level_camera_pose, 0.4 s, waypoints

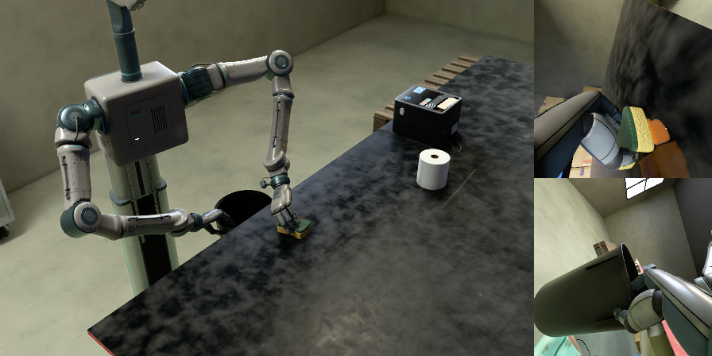R -208 1287 1588, 57 82 5, 40 -33 85, 0, tips 16 41 121, 21 60 122, 5 52 122, -12 55 119, -28 64 107. L 24 1188 1476, 49 81 -33, 40 13 91, 36, tips 13 -13 123, 21 -64 123, 4 -65 124, -12 -55 120, -28 -57 107. Camera 1990, -3 56 83, 100 5 0
R448822647557582505540467585000t500500500i500500500m500500500r500500500l500500500 L506797619549581467540513591036t500500500i500500500m500500500r500500500l500500500

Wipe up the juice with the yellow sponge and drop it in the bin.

R448821647558582506540466585000t502530482i500495499m500485490r501491496 L497797627549581467540513591021t502488499i500505499m499505498
